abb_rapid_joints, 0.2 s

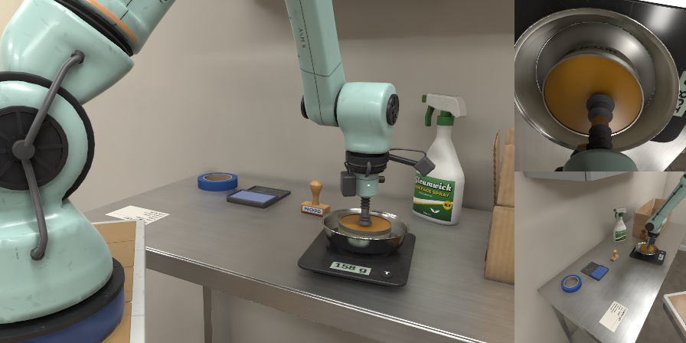R joints -20 36 11 117 -13 22 -122, 734 132 64, 7 7 -100, -29 -95 -8, 40. Camera 381 -487 321, 25 94 -24, 97 -25 0
MoveAbsJ [-20.2,36.4,10.8,117.3,-13.1,22.1,-122.2], vmax, fine, tool0;
g_MoveTo 40.0;

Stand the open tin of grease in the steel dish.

MoveAbsJ [-20.3,33.4,10.9,118.5,-13.2,22.3,-122.0], vmax, fine, tool0;
